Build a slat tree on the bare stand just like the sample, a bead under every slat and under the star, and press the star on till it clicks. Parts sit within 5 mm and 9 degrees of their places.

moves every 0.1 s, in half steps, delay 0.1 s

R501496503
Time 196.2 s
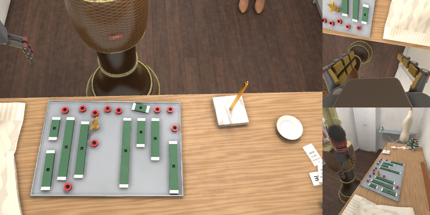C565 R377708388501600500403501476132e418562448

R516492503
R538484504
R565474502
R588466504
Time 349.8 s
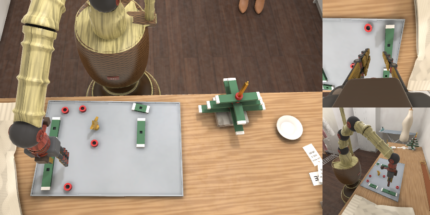C565 R411752312501600501400501496043e431637403

R455508484
R478502495
R496498500
hold
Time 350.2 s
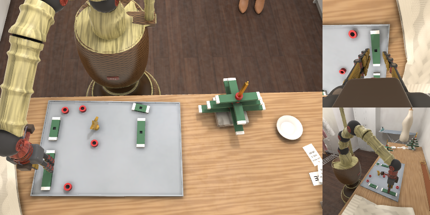C565 R402754309501600500400501497043e427640401

hold
hold
hold
R504496502
hold
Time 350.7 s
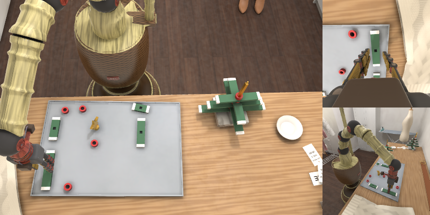C565 R403754309500600500400500497043e428640401

R504496502
hold
hold
hold
R502516501
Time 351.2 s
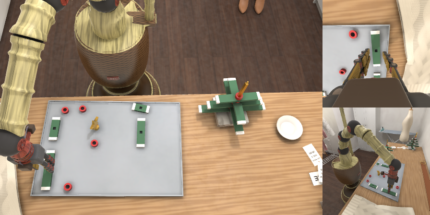C565 R403754309500600500400500497043e428640401

R504532502
R504540502
R502530501
R501522503
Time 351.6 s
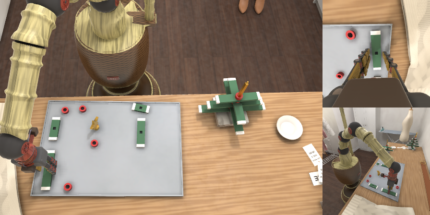C565 R403762308500600500400500497043e427643399

R501516503
R501508503
Re499500488
hold
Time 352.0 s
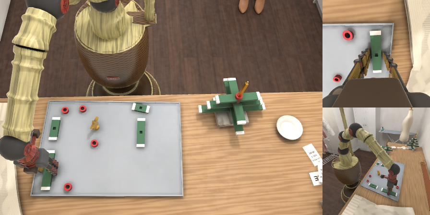C565 R403764309500600500400500497043e427644398

R501496503500498500460
R502496501500498500460
R502496501498500499460
hold
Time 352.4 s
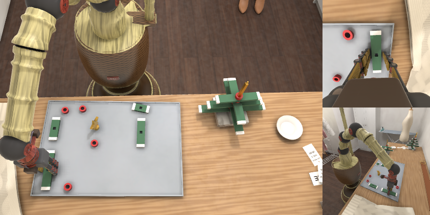C565 R403765308500600500400500497043e427643398

hold
R501496503500500500460
hold
hold
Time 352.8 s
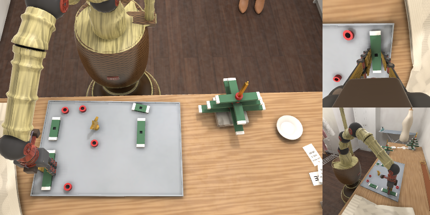C565 R403764309500600500400500497032e427643398

hold
hold
hold
hold
R501472503
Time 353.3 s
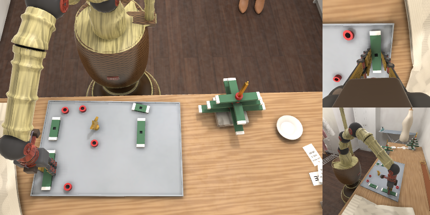C565 R403764309500600499400500497031e427643398

R506448505
R524426511
R546424519
R572426525
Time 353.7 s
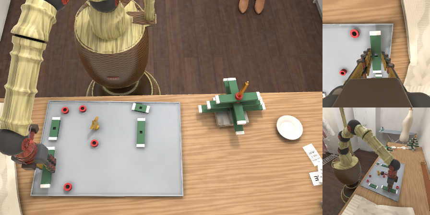C565 R408752310500600499400500497031e430636403

R588440533
R600454536
R602462537502498501500
R604466537
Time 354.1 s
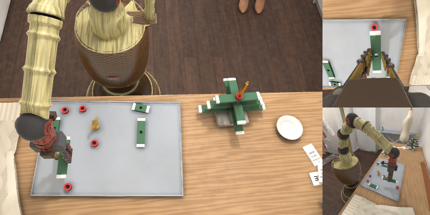C565 R427742317499600499400499496031e440627412

R604466537501498498500
R603466539
R603466539501498498500
R603468539
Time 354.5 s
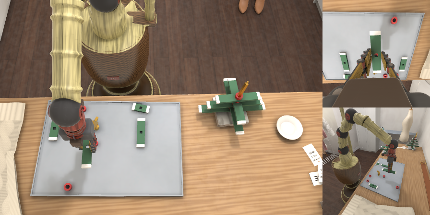C565 R449736325499600499400499495031e449621421

R602468537
R601468538501498498500
R601466538
R601466538501498498500
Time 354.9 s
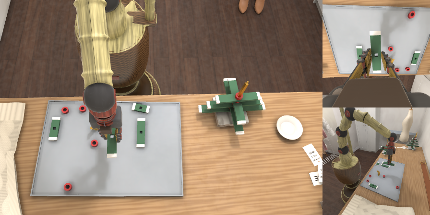C565 R471729332499600499400499494031e456617429

R601466538
R602466537
R602466537501498498500
R602466537
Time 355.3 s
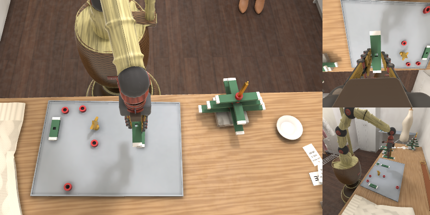C565 R492723340499600499400499493031e463615434

R601466538501498498500
R601466538
R601466538501498498500
R599466538
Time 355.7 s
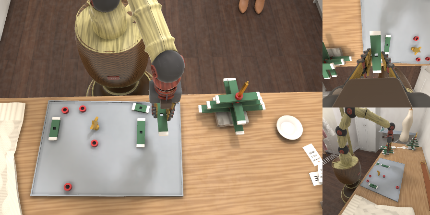C565 R514716348499600499400499492031e469614438

R599466538501498498500
R601466538
R602466537501498498500
R602468537
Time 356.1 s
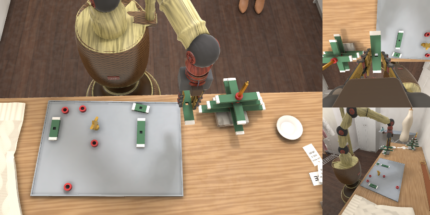C565 R535710355499600499400499490031e476615439

R601470538
R600470540501498498500
R600470540
R601472538
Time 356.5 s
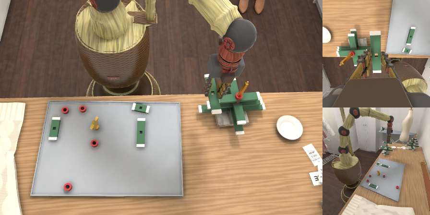C565 R557704363499600500401498489031e486618439

R601474538
R594480535
R584482533
R563488526
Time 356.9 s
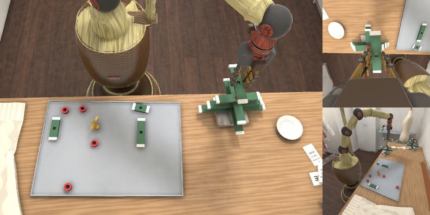C565 R577701370498600500401498489031e497622437

R544490520
R519496511
R505496504
hold
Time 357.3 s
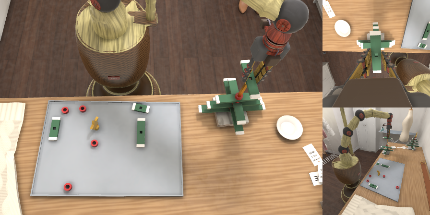C565 R584700372499600500401499489031e500624437

hold
R498498504
hold
R496498505
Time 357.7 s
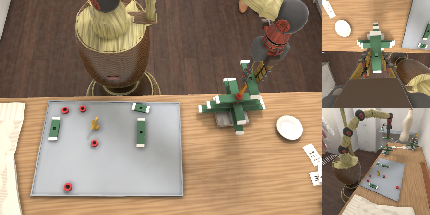C565 R584700372499600500401499489031e501624437

hold
hold
hold
hold
R495504502499498497500
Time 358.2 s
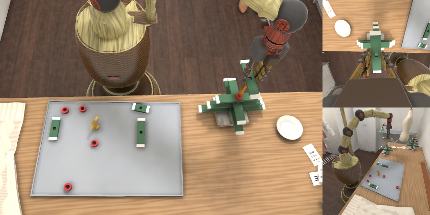C565 R583700372499600500401499489031e500624437

R493514501
R493520501
R497520501
R499518502
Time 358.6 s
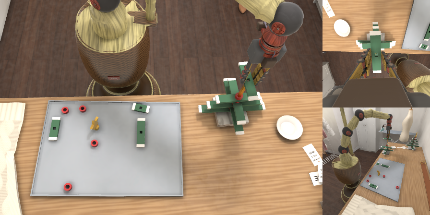C565 R583704372500600500401500488031e500624437

R498518504
R498510504
R497502503
hold
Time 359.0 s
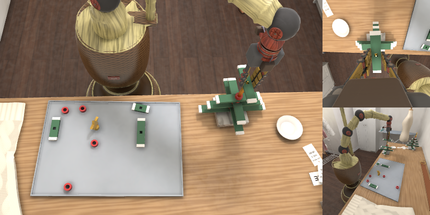C565 R583707372500600500401500488031e500624437

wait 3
R496494500
hold
hold
R495506502
R496520500
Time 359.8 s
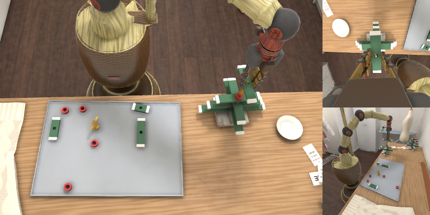C565 R583708372501600500401501488031e500624437

R496536500
R496546500
R496556500
R497562501
